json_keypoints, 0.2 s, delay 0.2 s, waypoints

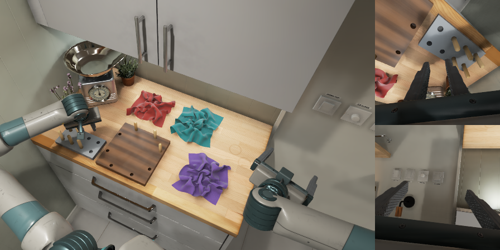R 517 -223 401, 85 -24 -47, 27 96 0, 128. L 505 536 129, 25 24 -94, -71 71 -1, 35. Base. Camera 19 -74 1092, 57 20 -79, 41 -91 6
{"right": {"points": [415.4, -194.4, 458.0, 497.5, -294.0, 401.3, 537.0, -151.4, 401.2]}, "left": {"points": [474.8, 507.6, 241.5, 485.5, 555.3, 128.6, 524.1, 516.8, 129.2]}, "base": [0.0, 0.0, 0.000]}

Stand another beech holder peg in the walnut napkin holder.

{"right": {"points": [415.4, -194.4, 458.0, 497.5, -293.9, 401.2, 537.1, -151.3, 401.4]}, "left": {"points": [436.2, 541.6, 200.6, 445.1, 590.1, 87.8, 483.9, 551.9, 87.6]}, "base": [0.0, -0.3, 0.000]}
